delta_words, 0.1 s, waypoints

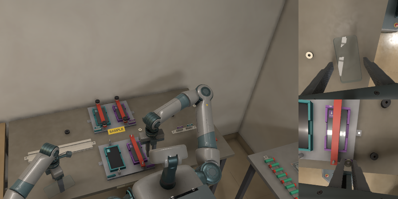R 69 1275 1025, 1 100 0, 96 -1 28, 21. L -414 1341 864, 0 100 0, 60 0 -80, 88. Base. Camera 1379, 3 65 76, 100 -5 0

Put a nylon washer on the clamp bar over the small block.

R left 40 down 2 near 30 tipleft 1 close 21 L right 1 tipaway 0 B500501500
